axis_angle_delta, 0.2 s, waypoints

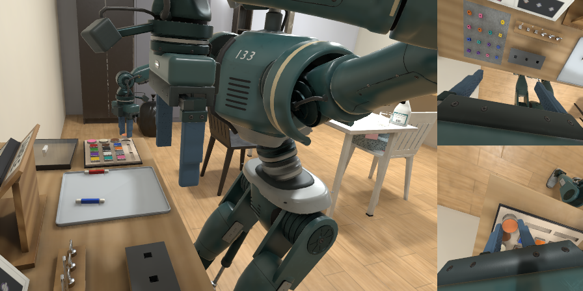R 298 -546 46, 0 1 -100, -54 84 1, 32. L 333 316 309, 0 0 -100, 0 -100 0, 110. Base. Camera 428 661 455, -38 -86 -34, -92 37 9

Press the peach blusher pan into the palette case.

right position: 0.0 0.0 -0.1; gripper: 2.4
